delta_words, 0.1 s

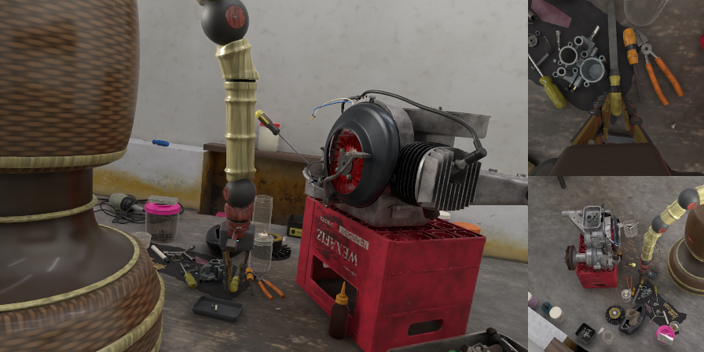R -34 504 1020, 2 99 16, 100 -1 -6, 21. Camera 538, 2 18 98, 100 -10 0

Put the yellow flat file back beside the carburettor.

R left 1 down 1 near 1 tipnear 1 close 20
